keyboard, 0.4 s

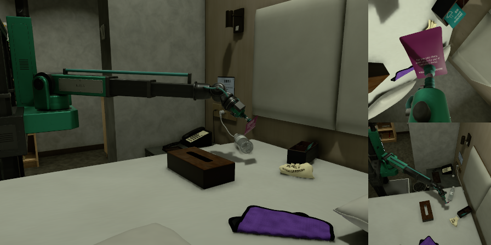R 266 210 1113, 62 59 -52, 78 -49 39, 0. Camera 1007, 0 18 98, 100 1 0

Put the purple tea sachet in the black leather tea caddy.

> d100 r16 w35 k22 q9
